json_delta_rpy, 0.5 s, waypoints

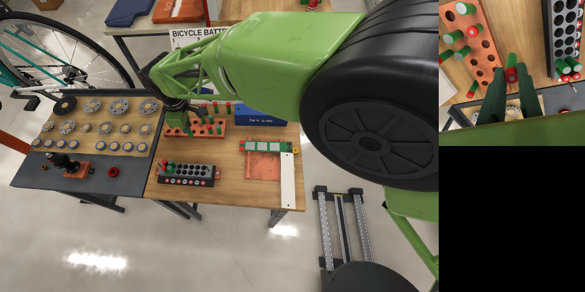R 1001 84 138, 0 0 -100, -64 77 -1, 17. Camera 595 225 727, 41 -25 -88, -69 -71 -12

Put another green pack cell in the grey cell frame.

{"arm": {"position": {"x": -42.3, "y": 105.7, "z": -1.0}, "rotation": {"roll": 0.0, "pitch": 0.1, "yaw": 0.0}, "grip": 0.09}}
